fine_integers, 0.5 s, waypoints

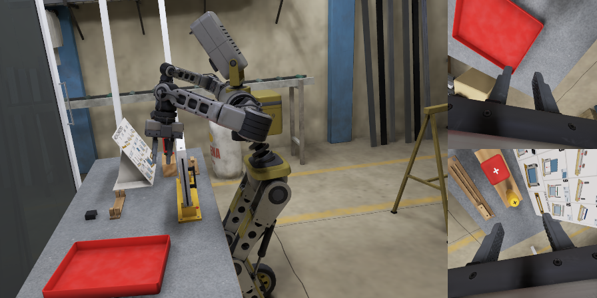R 361 -402 1065, 21 -14 -97, 96 -16 23, 59. L 362 402 1064, 21 13 -97, -96 -16 -23, 32. Base. Camera 296 1518 1436, -11 -95 -31, -99 14 -8
36128,-40236,106514,22200,18608,1109,5932,36151,40228,106413,-22195,18661,-1105,3194,0,0,0

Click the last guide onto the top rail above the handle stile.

36408,-40232,106380,22224,18628,1067,5932,36427,40234,106279,-22219,18680,-1059,3194,5490,0,0
